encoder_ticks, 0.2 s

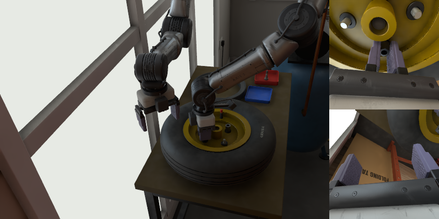R joints 21 4 -7 83 6 -103 -38, 523 -220 265, 0 0 -100, -70 71 0, 94. L joints 43 -11 -102 45 54 -60 8, 390 -120 113, 0 0 -100, 89 45 0, 16. Torso joints 657. Camera 1198 94 837, -74 -32 -59, -33 94 -10
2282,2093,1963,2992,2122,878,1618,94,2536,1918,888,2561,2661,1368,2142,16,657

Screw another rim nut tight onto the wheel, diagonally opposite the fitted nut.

2281,2093,1963,2992,2122,878,1619,94,2557,1915,837,2566,2704,1387,1809,0,657
